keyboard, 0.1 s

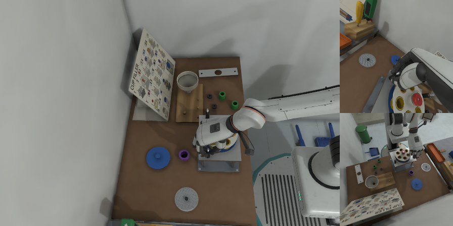R 62 994 444, -1 100 0, -100 -1 7, 6, tips 22 54 176, 34 81 178, 9 82 177, -14 61 79, -31 59 72. Base. Camera 1173, -8 84 54, 100 10 0

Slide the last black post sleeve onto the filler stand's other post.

> z2 index 0 3 0 middle 0 3 0
